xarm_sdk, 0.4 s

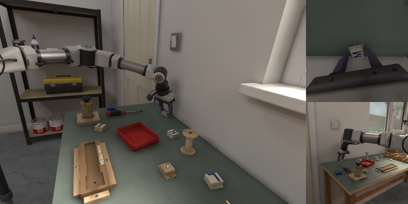R 950 39 826, 32 13 -94, -35 94 1, 56. Base. Camera 527 -677 1170, 40 85 -34, 91 -41 5
arm.set_servo_cartesian([950.4, 39.0, 825.9, 179.2, 20.1, -160.1])
arm.set_gripper_position(429)
base.move(0.0, 0.0, 0.0)

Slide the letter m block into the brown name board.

arm.set_servo_cartesian([950.3, 39.1, 826.0, 179.2, 20.1, -160.0])
arm.set_gripper_position(0)
